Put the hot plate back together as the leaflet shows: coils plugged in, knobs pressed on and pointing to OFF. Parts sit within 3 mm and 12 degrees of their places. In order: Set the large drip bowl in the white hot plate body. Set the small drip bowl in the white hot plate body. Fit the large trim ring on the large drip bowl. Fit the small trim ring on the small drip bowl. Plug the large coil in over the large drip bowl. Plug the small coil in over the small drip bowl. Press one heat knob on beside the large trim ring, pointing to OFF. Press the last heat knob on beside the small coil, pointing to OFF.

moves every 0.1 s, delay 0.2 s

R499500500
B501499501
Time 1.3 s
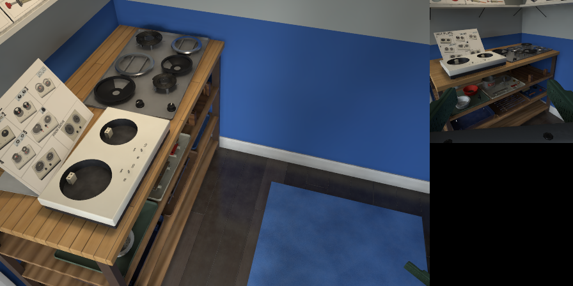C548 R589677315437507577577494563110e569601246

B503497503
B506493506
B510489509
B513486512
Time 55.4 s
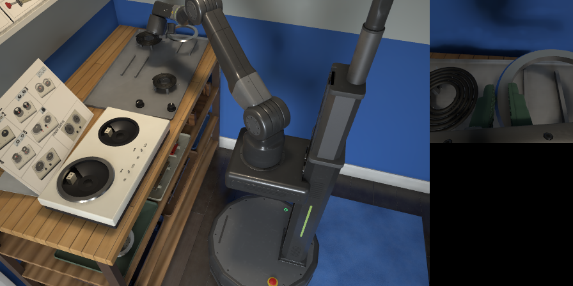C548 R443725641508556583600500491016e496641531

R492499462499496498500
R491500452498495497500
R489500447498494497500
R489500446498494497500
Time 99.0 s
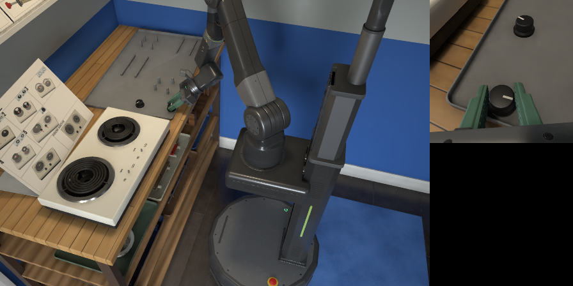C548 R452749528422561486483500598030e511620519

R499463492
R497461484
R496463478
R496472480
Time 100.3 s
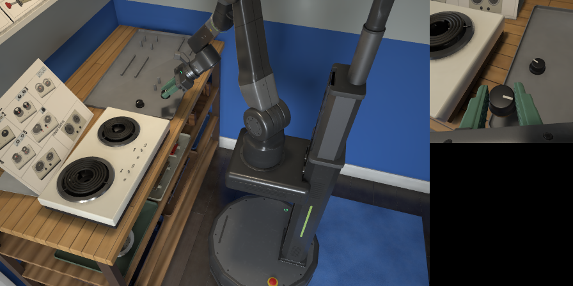C548 R450723518422561486482500598030e523602491

R493501467499484500500
R493500464499482501500
R493500463499482501500
R493500464499482500500
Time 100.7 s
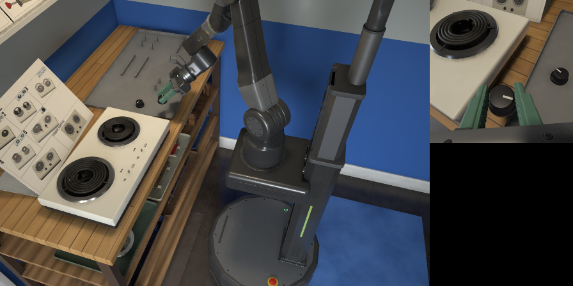C548 R447723508426561473466501594030e520602489

R494500465499482500500
R494500465499482500500
R494500466499482500500
R495500467499482500500
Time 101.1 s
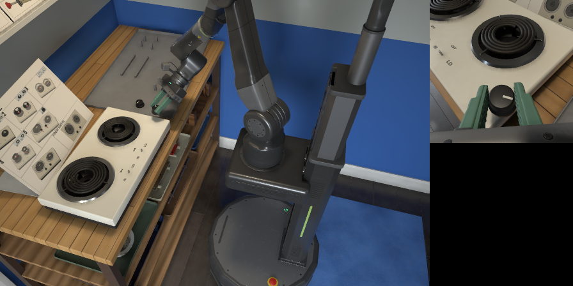C548 R443723492436560453442502581030e515603487

R495500467499482501500
R495500467500482501500
R495500468500482500500
R496500469500482500500
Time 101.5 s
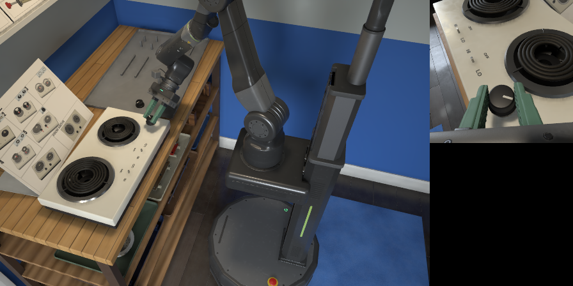C548 R441723477451559436422502562030e509605484

R496500470500482500500
R496500470500482501500
R495500469500482501500
R495501469500482501500
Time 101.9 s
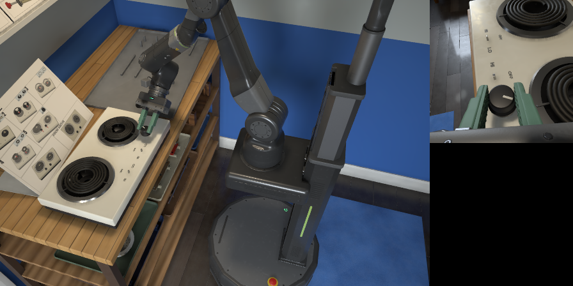C548 R438723463471560425407502538030e502607479

R496500470501483501500
R496500472501483501500
R497500474501484500500
R498501480500488500500
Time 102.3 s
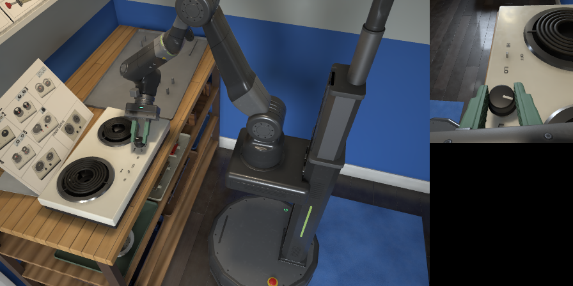C548 R436723450492560421401501511030e495609473

R499500487500492501500
R500500494
R501500498
hold
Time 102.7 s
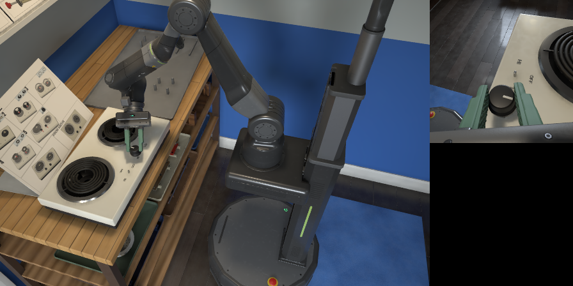C548 R434723441507561421400500492030e490612468

hold
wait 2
R501500501
hold
hold
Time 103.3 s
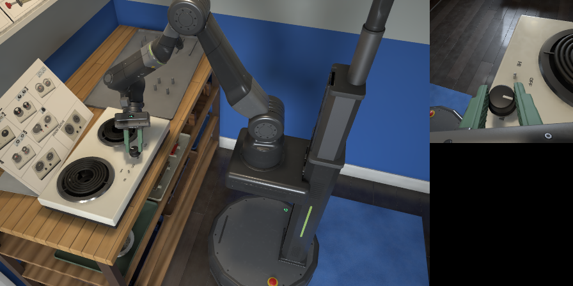C548 R434723440507561421400500491030e490612468

hold
R499501490
R495502480
R492504471
R491505469
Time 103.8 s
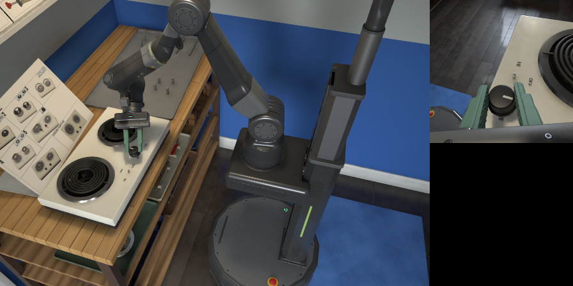C548 R434723439507561421400500491030e490612467

R494506477500500500500
R498507489
R500508496
R501509499
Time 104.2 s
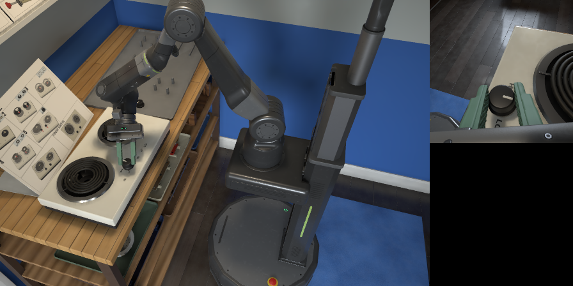C548 R430725427507561421400500491030e487613461

R502509500
R502508500
hold
R501502500
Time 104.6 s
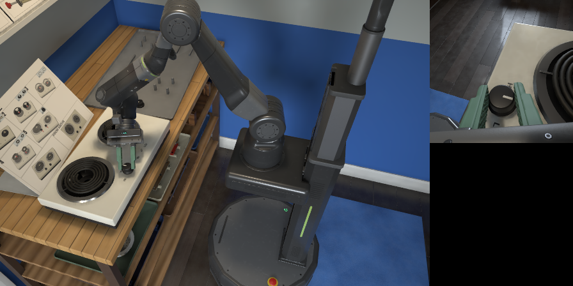C548 R430729426507561421400500491030e484615461

hold
hold
R502503500
R502506500
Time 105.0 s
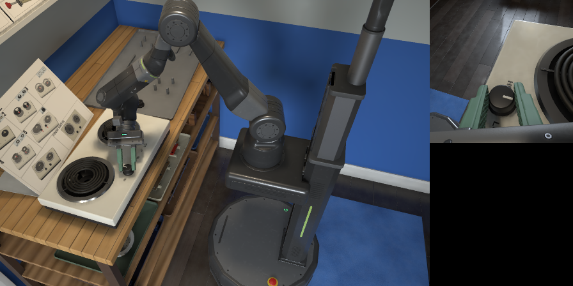C548 R430730426507561421400500491030e483616461

R501508500
R501509500
R501510500
R501511500
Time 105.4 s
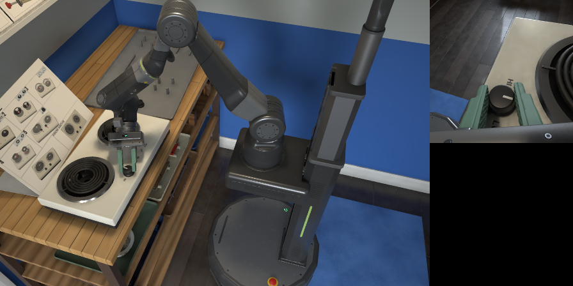C548 R430732426507561421400500491030e482617461

R501511500
hold
R501507500
R501503500
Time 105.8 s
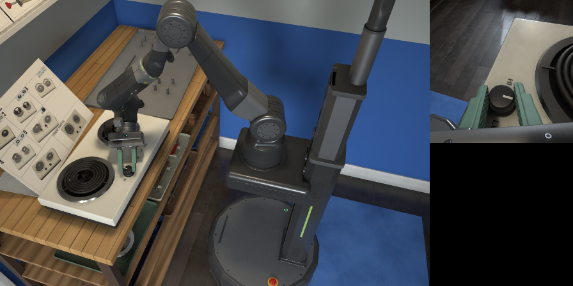C548 R430732426507559420400500491030e481618462

hold
R501502500
hold
hold
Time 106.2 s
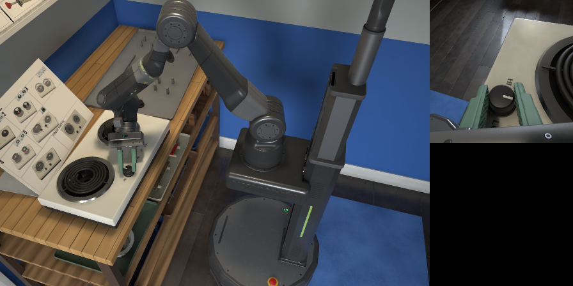C548 R430732426507560420400500491030e481618462

R501500500
R501499500
hold
R501498500
hold
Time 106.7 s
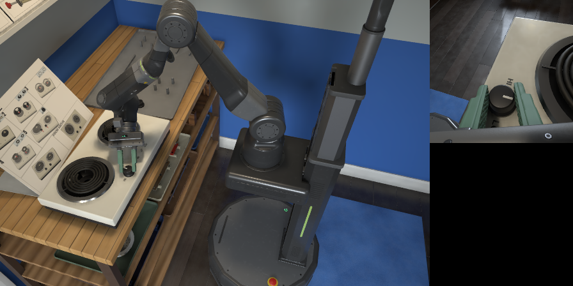C548 R430732426507561421400500491030e482617461

hold
R501499500
R501500500500500500516
hold
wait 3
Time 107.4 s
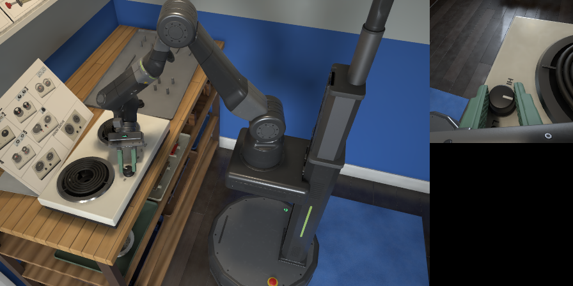C548 R430732426507561421400500491030e482617461

hold
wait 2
R501491502
R501481504500501500504
R502475508
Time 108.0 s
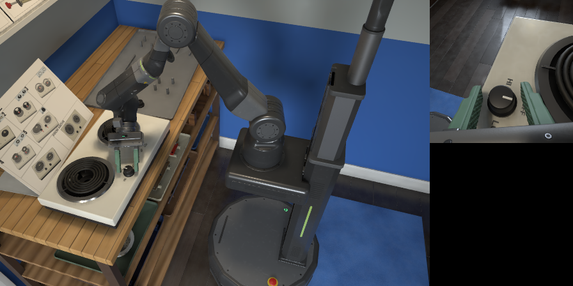C548 R430732426507561421400500491046e482617461

R502475515500503500500
R500484530500508500500
R500494544499513499500
R500499551499516499500
